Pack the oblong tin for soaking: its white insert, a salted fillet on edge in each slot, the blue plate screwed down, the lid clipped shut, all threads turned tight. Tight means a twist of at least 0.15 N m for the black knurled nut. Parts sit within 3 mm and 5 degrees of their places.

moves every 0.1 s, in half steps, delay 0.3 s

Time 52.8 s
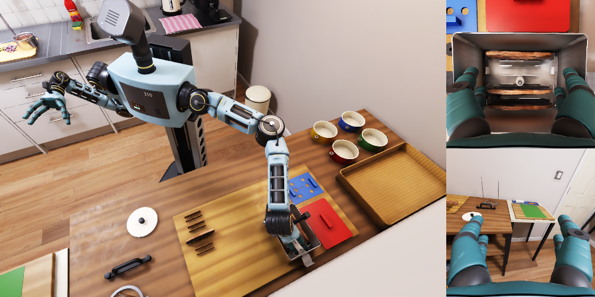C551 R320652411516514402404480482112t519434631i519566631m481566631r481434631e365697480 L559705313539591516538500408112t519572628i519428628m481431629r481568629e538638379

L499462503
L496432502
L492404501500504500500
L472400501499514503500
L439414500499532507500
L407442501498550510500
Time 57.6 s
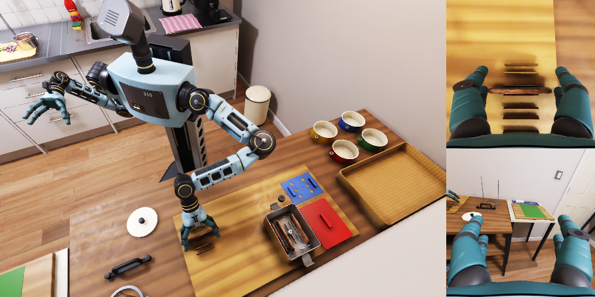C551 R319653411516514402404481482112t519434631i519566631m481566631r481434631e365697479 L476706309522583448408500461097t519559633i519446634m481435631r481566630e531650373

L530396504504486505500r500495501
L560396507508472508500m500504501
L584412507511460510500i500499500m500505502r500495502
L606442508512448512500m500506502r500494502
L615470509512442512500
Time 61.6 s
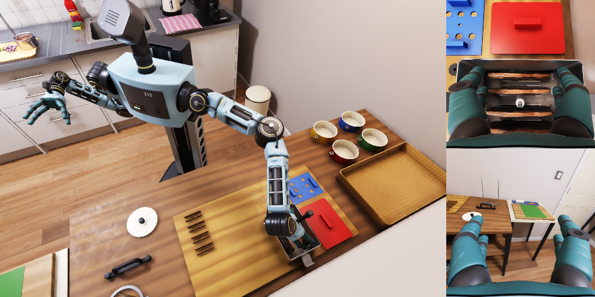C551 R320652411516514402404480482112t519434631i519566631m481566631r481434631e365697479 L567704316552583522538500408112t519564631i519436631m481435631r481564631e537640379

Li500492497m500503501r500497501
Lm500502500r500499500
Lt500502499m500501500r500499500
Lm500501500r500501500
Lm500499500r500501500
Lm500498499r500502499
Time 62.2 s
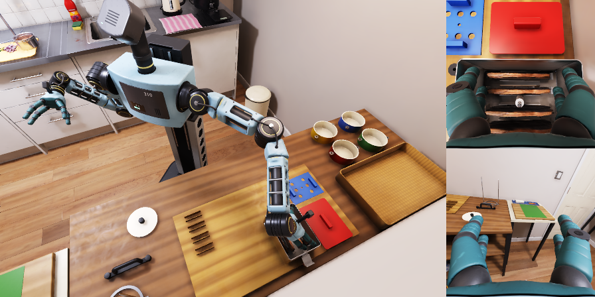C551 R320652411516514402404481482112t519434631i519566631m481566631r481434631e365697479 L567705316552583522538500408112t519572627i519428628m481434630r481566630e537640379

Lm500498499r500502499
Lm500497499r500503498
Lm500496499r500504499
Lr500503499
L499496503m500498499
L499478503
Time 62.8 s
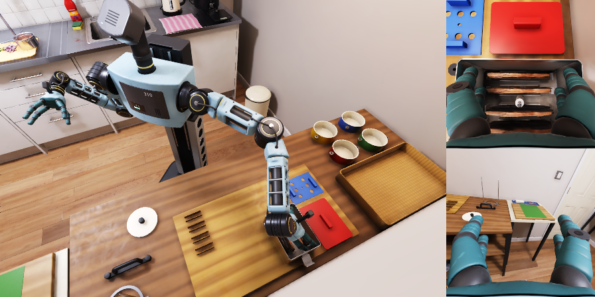C551 R320652411516514402404480482112t519434631i519566631m481566631r481434631e365697479 L567705316552583522538500408112t519572627i519428628m481431629r481569629e537640379

L499452503
L500418504501502502500
L501392508502504504500
L507378521504514509500
L511378536509524516500
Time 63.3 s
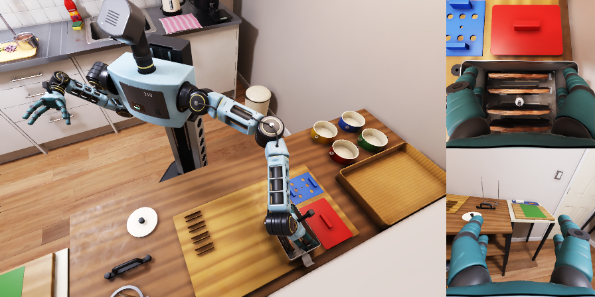C551 R320652411516514402404480482112t519434631i519566631m481566631r481434631e365697479 L567700316552583522538500408112t519572627i519428628m481428628r481572628e538637380

L519402555516540526500e522420565
L526434569521552532500e517420575
L531468580520560537500e513426586
L531486582519564538500e508436588
L531494582516566537500e504452585
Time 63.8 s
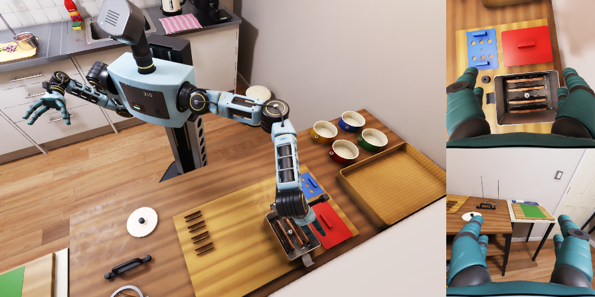C551 R320652411516514402404480482112t519434631i519566631m481566631r481434631e365697479 L569676323546587518521509403112t519572627i519428628m481428628r481572628e542622391

L531496582513568536500e503466582
L531498580510568533500
L531498580508568534500
L531498580505570531500
L532498580503572531500
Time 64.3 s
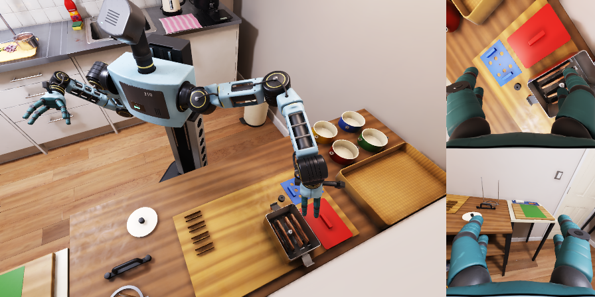C551 R320652411516514402404480482112t519434631i519566631m481566631r481434631e365697479 L576674340528595511467521408112t519572627i519428628m481428628r481572628e543611410

L532506580499572529500
L530522579497570528500
L523556564496558521500e503536542
L518590547496542515500
L509612525500524509500
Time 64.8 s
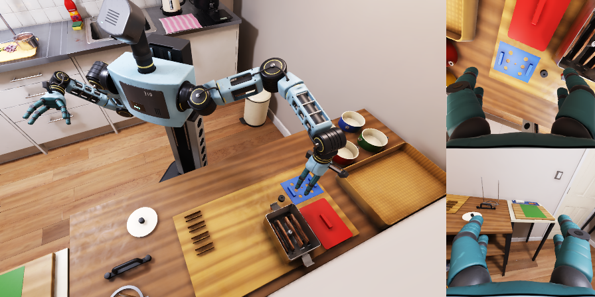C551 R320652411516514402404480482112t519434631i519566631m481566631r481434631e365697479 L582675357509600503421509439112t519572627i519428628m481428628r481572628e543612424

L502616510
L498600501500504500500
L498576501
L498546501
hold
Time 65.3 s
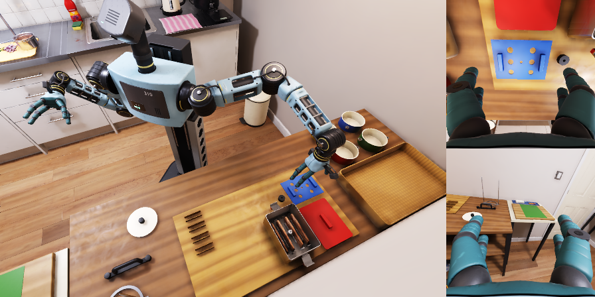C551 R320652411516514402404480482112t519434631i519566631m481566631r481434631e365697479 L585696365499600500408499461112t519572627i519428628m481428628r481572628e544620425

hold
hold
hold
hold
hold
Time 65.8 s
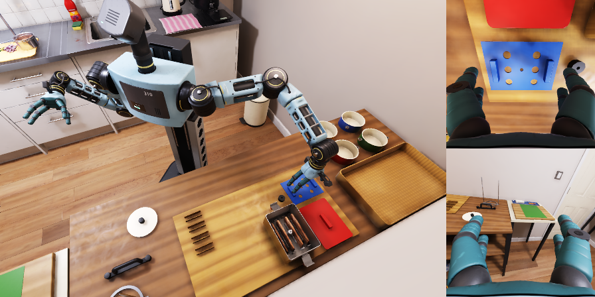C551 R320652411516514402404480482112t519434631i519566631m481566631r481434631e365697479 L585704365500600500408500461112t519572627i519428628m481428628r481572628e545622424

L497498499
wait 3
L496514500t500506496i500494496m500494496r500506496
L496528500e504516494
L496540500
L497542499r500503498
L498538501
L497528499
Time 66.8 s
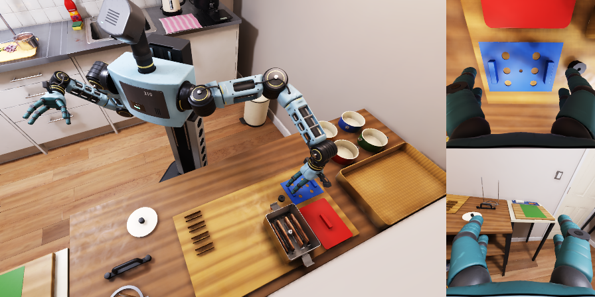C551 R320652411516514402404480482112t519434631i519566631m481566631r481434631e365697479 L585707365500600500408500461112t519577624i519423625m481424625r481576625e545623423

L498516501
L498506501
hold
hold
Lt500495504i500506504m500505503r500494504
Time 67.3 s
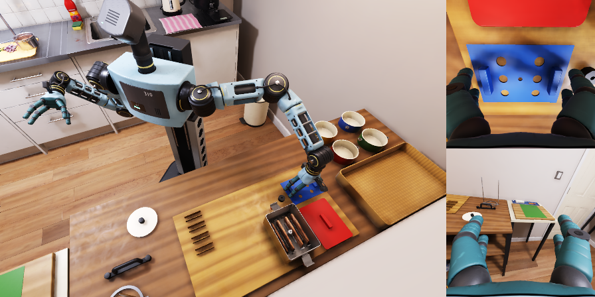C551 R320652411516514402404480482112t519434631i519566631m481566631r481434631e365697479 L585714365500600500408500461112t519578624i519422624m481422624r481578624e546625422

Lt500490507
Lt500495503i500506504m500505503
Lt500494504i500506504m500504503r500494504
Li500505503m500504503
Lt500497502m500504503r500496502
Lt500492503i500512504m500507503r500490504
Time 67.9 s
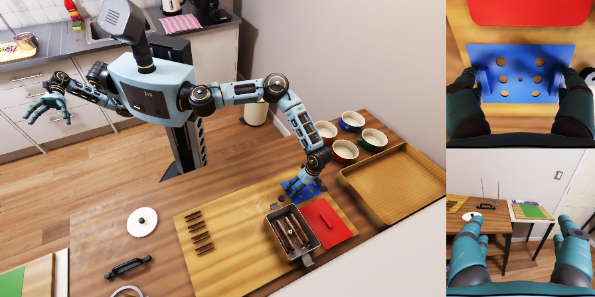C551 R320652411516514402404480482112t519434631i519566631m481566631r481434631e365697479 L585714365500600500408500461112t519571628i519427628m481426626r481572628e546625422

Lt500481505i500528507m500523506r500473507
L500496500t500478506i500534508m500529507r500468507
L500474500t500485505i500524507m500520506r500477506
L499446498t500489504i500520506m500515505r500483505
L494412496500496500500t500490503i500518505m500513504r500485504
L491390489500488500500t500491503i500516505m500511504r500488504e493470518
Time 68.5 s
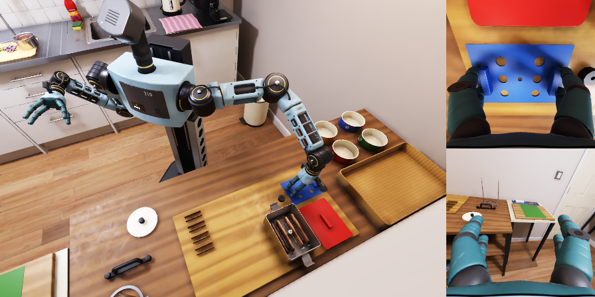C551 R320652411516514402404480482112t519434631i519566631m481566631r481434631e365697479 L585713365500600500408500461112t519568630i519430629m481430629r481568630e546625422

L480386469500472500500t500493503i500513505m500508503r500490504e493470505
L471396449500456500500t500491503i500517506m500511504r500488504e498476486
L464428433501442502500t500486504i500524507m500518506r500480506
L460460424501434502500t500488504i500521506m500516505r500482505
L459486420500430500500t500490504i500518506m500513505r500485505
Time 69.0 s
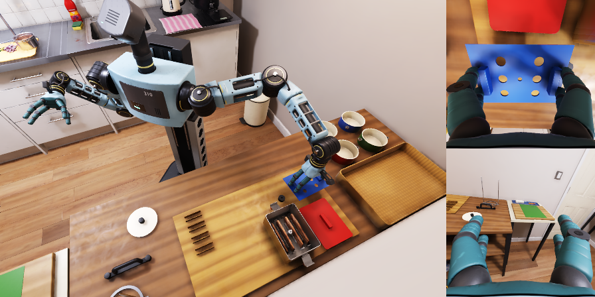C551 R320652411516514402404480482112t519434631i519566631m481566631r481434631e365697479 L583693362500600499412500452112t519568630i519430629m481430628r481569630e544618424

L456496419500428500500t500489504i500521506m500516505r500483505
L456498419500428500500t500488504i500522506m500517505r500482505
L457498421500430500500t500490503i500518506m500513504r500486504
L457498421500430500500t500492502i500515505m500509503r500489503e500522439
L458498422500430500500t500493502i500513505m500508503r500490503
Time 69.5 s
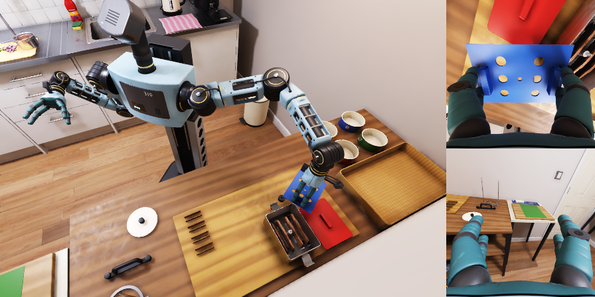C551 R320652411516514402404480482112t519434631i519566631m481566631r481434631e365697479 L575687345500600500447500415112t519568630i519430629m481430629r481568630e545618412

L457498421497430499500t500489504i500520506m500514505r500485505
L458500422497430499500t500482506i500530508m500525507r500474507
L458504424497432499500t500472506i500546507m500540507r500459506
L463508431500438500500r500459506
L471520447500452500500t500477505i500539507m500533507r500465506
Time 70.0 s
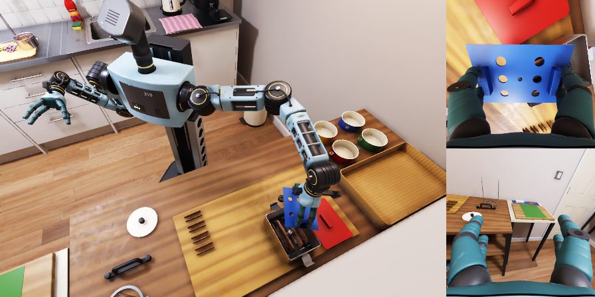C551 R320652411516514402404480482112t519434631i519566631m481566631r481434631e365697479 L566686327500600500499500400112t519568630i519430629m481430628r481568630e544623398

L480528463500466500500t500482505i500531507m500525506r500473506
L488524481t500488504i500523506m500518505r500481505
Lt500491503i500518505m500512504r500487504
Lt500494502i500514504m500509503r500491503
Lt500492503i500517506m500511504r500489504
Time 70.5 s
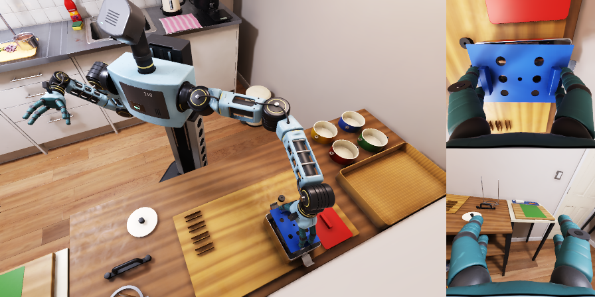C551 R320652411516514402404480482112t519434631i519566631m481566631r481434631e365697479 L559691314500600501537501407112t519567630i519430629m481431629r481567630e542629388

Lt500484505i500528507m500522506r500477506
Lt500474506i500543507m500537507r500462506
Lt500471506i500548506m500542507r500457506
Lt500473506i500546507m500539507r500459506
L500496504t500477506i500539507m500533507r500465506
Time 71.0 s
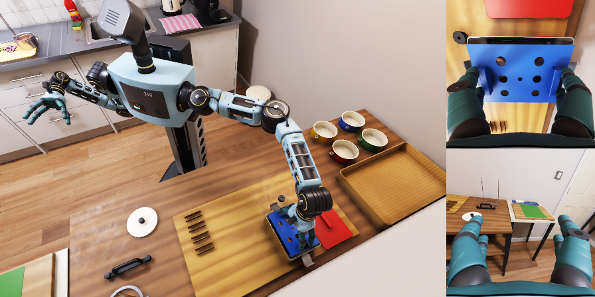C551 R320652411516514402404480482112t519434631i519566631m481566631r481434631e365697479 L559692313500600500538500407112t519567630i519431629m481431629r481568630e542629387

Lt500484505i500528507m500522506r500477506
Lt500489504i500521506m500516505r500484505
Lt500492503i500516505m500511504r500489504
Lt500486505i500525507m500519506r500480506
Lt500481505i500532507m500525506r500472506
L498506501i500531507r500473506
L498518501t500483505i500528507m500522506r500476506
L498528501t500485505i500527507r500477506
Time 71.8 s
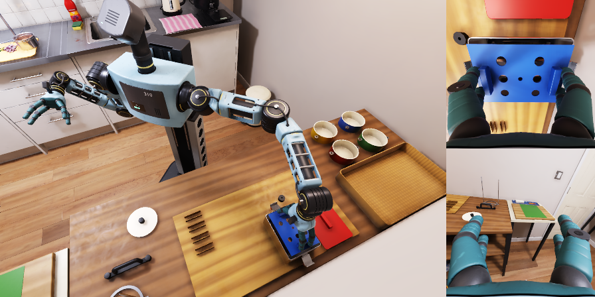C551 R320652411516514402404480482112t519434631i519566631m481566631r481434631e365697479 L559691314500600500538500407112t519568630i519431629m481431629r481568630e542629388

L499528503t500482505i500532507m500526506r500473506
L499520503t500481505i500533507
Lt500482505i500531507m500525506r500474506
Lt500483505i500530507m500524506r500475506
hold
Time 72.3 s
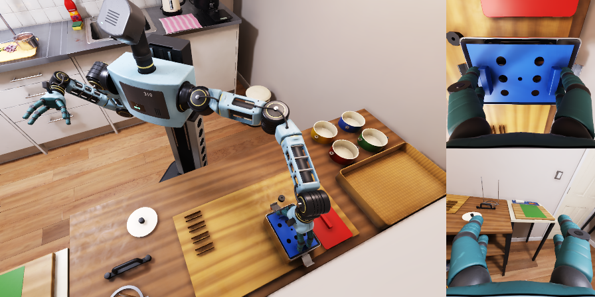C551 R320652411516514402404480482112t519434631i519566631m481566631r481434631e365697479 L559697314500600500538500407112t519567630i519431629m481431629r481568630e542630387

hold
L498500501
L498504501499500498500
L498508501
L499508503
L499508503
L499508503
